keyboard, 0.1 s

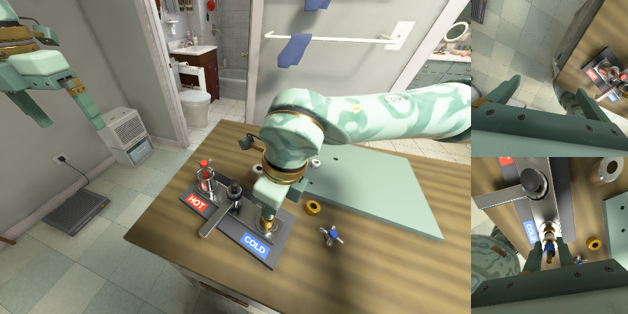R 78 320 178, 1 100 0, 57 0 82, 28. L -339 169 284, 0 100 0, 100 0 -8, 110. Base. Camera 441, 0 69 73, 100 0 0

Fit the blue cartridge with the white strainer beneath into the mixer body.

R> f2 s1 q3 x10
